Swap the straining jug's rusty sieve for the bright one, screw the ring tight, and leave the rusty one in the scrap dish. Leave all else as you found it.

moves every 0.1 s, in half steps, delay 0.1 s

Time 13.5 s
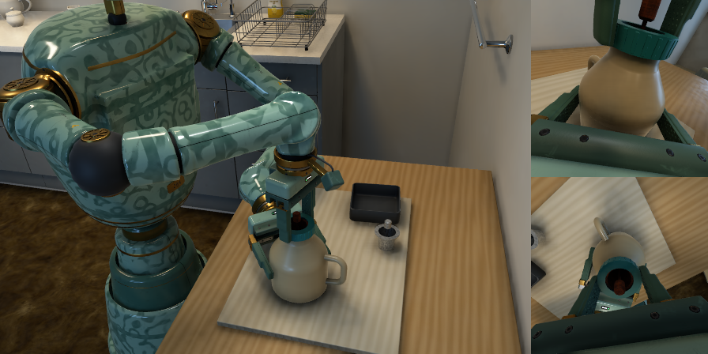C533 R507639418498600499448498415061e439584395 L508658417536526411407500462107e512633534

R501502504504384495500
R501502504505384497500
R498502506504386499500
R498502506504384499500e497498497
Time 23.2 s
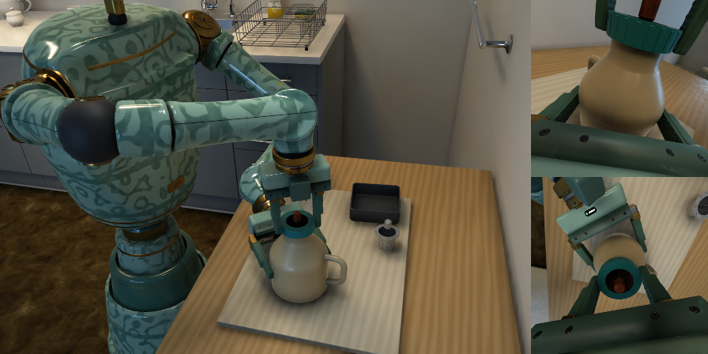C533 R507638418501600499598499518060e438572396 L508658418536526410407500463107e512633534

R496496505502384501500
R497496503500384500500
R498496506500402500500
R499498504500428500500
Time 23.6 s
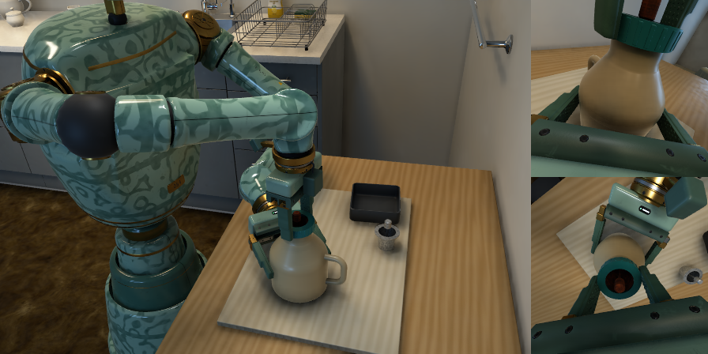C533 R507638418501600500546500589060e438570397 L508658418536526410407500463107e512633534

R497498503502458501500e501488504
R498498501502482501500
hold
hold
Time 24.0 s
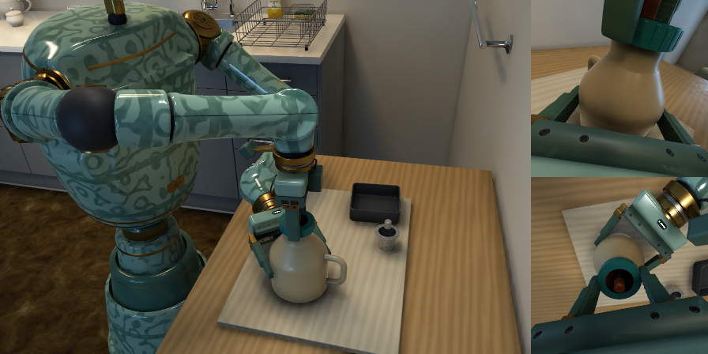C533 R507637418500600500521500598060e439568397 L508658418536526410407500463107e512633534

R497490503500504500500
R497478503500510500500 L498498499500500500510
R498462499500518500500
R499450489500524500500 L499496502
